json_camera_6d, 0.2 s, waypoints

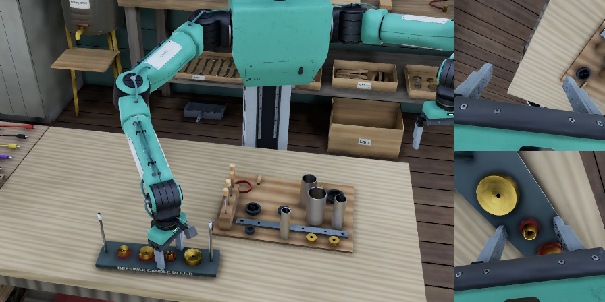R -154 282 1508, 1 81 59, -54 50 -68, 72. L 573 -23 1511, 1 81 59, -100 5 -6, 110. Camera 1923, -1 -81 -59
{"right": {"position": [-0.154, 0.282, 1.508], "rotation": [0.843, 0.312, -0.438, -0.538, 0.499, -0.679], "gripper": 0.072}, "left": {"position": [0.573, -0.023, 1.511], "rotation": [0.080, 0.588, -0.805, -0.997, 0.052, -0.061], "gripper": 0.110}}

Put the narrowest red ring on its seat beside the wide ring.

{"right": {"position": [-0.154, 0.276, 1.505], "rotation": [0.841, 0.317, -0.438, -0.540, 0.497, -0.679], "gripper": 0.073}, "left": {"position": [0.573, -0.023, 1.511], "rotation": [0.080, 0.589, -0.805, -0.997, 0.052, -0.061], "gripper": 0.110}}
